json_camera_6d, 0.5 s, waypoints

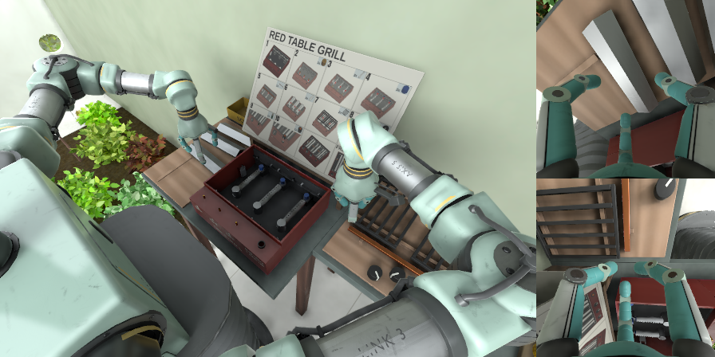R 208 70 657, 17 60 78, -95 32 -3, 29, tips 0 -22 147, 19 12 147, -20 10 147. L -224 -93 903, 6 64 77, 72 -56 41, 82, tips 0 54 147, 41 -24 146, -40 -23 146. Base. Camera 676, -7 -64 -77
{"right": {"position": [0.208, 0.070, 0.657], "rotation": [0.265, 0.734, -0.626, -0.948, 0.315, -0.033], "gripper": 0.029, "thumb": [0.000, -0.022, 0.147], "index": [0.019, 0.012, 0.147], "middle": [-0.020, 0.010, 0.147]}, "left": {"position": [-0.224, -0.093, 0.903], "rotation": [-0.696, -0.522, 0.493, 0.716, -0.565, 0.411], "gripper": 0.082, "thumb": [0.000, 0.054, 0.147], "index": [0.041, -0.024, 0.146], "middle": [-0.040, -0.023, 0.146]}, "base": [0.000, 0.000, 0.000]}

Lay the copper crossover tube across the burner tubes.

{"right": {"position": [0.326, 0.168, 0.615], "rotation": [0.718, 0.412, -0.561, -0.674, 0.612, -0.413], "gripper": 0.026, "thumb": [0.000, -0.021, 0.147], "index": [0.018, 0.011, 0.147], "middle": [-0.018, 0.010, 0.147]}, "left": {"position": [-0.224, -0.093, 0.903], "rotation": [-0.696, -0.522, 0.493, 0.715, -0.565, 0.411], "gripper": 0.080, "thumb": [0.000, 0.048, 0.147], "index": [0.042, -0.024, 0.147], "middle": [-0.042, -0.024, 0.147]}, "base": [0.000, 0.000, 0.000]}
